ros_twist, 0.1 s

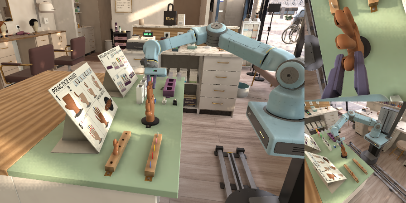R 659 -50 185, -1 58 -82, 100 0 -1, 17. Base. Camera 495 876 514, 14 -91 -40, -99 -16 0

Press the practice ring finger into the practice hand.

twist: {linear: {x: 0.000, y: -0.001, z: 0.045}, angular: {x: 0.00, y: 0.00, z: 0.00}}
gripper: {position: 0.000}
cmd_vel: {linear: {x: 0.000, y: 0.000}, angular: {z: 0.00}}
